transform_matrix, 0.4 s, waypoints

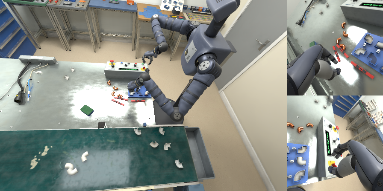R 400 -106 276, -1 2 -100, 91 -42 -1, 31, tips 15 24 125, 24 70 126, 7 70 125, -10 40 66, -21 40 59. L 491 179 220, -19 2 -98, -93 32 18, 5, tips 15 -33 124, 15 -61 125, 6 -44 74, -9 -40 66, -21 -39 60. Base. Camera 506 752 1011, -9 -56 -83, -99 -2 13
right matrix: 0.425 0.905 -0.008 0.400 0.905 -0.425 0.016 -0.106 0.011 -0.014 -1.000 0.276; gripper: 0.031; thumb: 0.015 0.024 0.125; index: 0.024 0.070 0.126; middle: 0.007 0.070 0.125; ring: -0.010 0.040 0.066; little: -0.021 0.040 0.059
left matrix: -0.315 -0.930 -0.189 0.491 -0.948 0.318 0.017 0.179 0.045 0.184 -0.982 0.220; gripper: 0.005; thumb: 0.015 -0.033 0.124; index: 0.015 -0.061 0.125; middle: 0.006 -0.044 0.074; ring: -0.009 -0.040 0.066; little: -0.021 -0.039 0.060
base: 0.000 0.000 0.000

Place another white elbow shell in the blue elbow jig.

right matrix: 0.425 0.905 -0.008 0.399 0.905 -0.425 0.014 -0.106 0.010 -0.013 -1.000 0.276; index: 0.024 0.070 0.125; little: -0.021 0.040 0.058
left matrix: -0.088 -0.976 -0.198 0.475 -0.995 0.093 -0.017 0.301 0.035 0.195 -0.980 0.222; ring: -0.010 -0.040 0.065; little: -0.021 -0.039 0.059
